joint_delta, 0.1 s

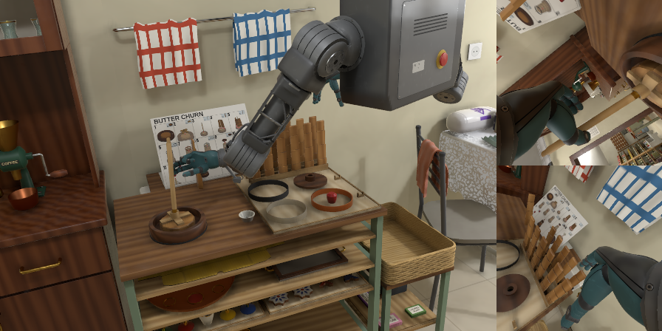R joints 4 44 -10 130 34 -82 25, 460 -261 301, -1 0 -100, 99 17 -1, 96, tips 15 -12 123, 21 106 124, 4 106 125, -13 107 122. L joints 28 25 -57 72 -48 -99 17, 542 382 195, -14 99 0, -99 -14 1, 45, tips 15 -17 125, 23 -77 125, 6 -77 125, -10 -41 65. Torso joints 547. Base. Camera -652 1014 749, 73 -56 -38, -63 -77 -8

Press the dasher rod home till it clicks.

Rt500500500i500500500r500500500 L506478496486493492496500t500500500i500500500m500499500r500500501 B500500500
